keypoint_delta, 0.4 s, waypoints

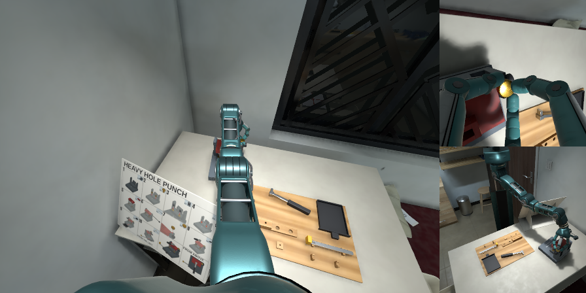R 116 586 630, 54 83 15, 63 -27 -72, 18, tips 0 -22 152, 6 3 146, -20 11 152. Base. Head 34 46. Camera 742, 0 71 70, 100 0 0

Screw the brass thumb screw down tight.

R520500470441501550474498584t500499499i505504501m499501499 B500500500
